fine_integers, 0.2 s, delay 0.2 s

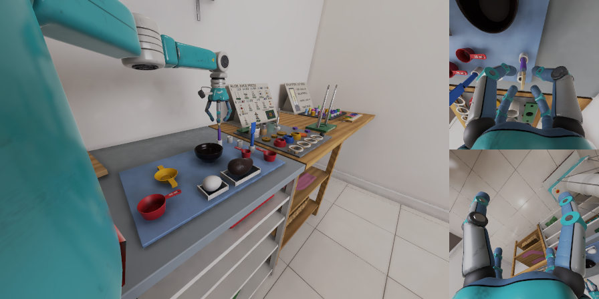R 411 -388 350, 0 0 -100, 1 100 0, 126, tips 0 -73 123, 72 0 123, 0 72 123, -72 0 123. L 535 583 136, 0 0 -100, -78 62 0, 38, tips 0 26 123, 26 0 123, 0 -26 123, -26 0 123. Base. Head 50 25. Camera 136 71 291, 58 69 -42, 76 -64 0
41080,-38801,35015,-87,-31367,-31,12610,0,-7260,12320,7239,0,12327,0,7240,12327,-7240,0,12327,53496,58279,13626,13672,-28250,19,3787,0,2576,12275,2570,0,12295,0,-2551,12302,-2553,0,12347,0,0,0,8701,4366

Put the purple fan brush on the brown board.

41054,-38810,35027,-88,-31370,-31,12610,0,-7253,12323,7235,0,12329,0,7235,12329,-7235,0,12329,53435,58269,13431,13668,-28264,21,3843,0,2583,12273,2579,0,12290,0,-2597,12301,-2564,0,12343,-22,1,-3,8694,4366
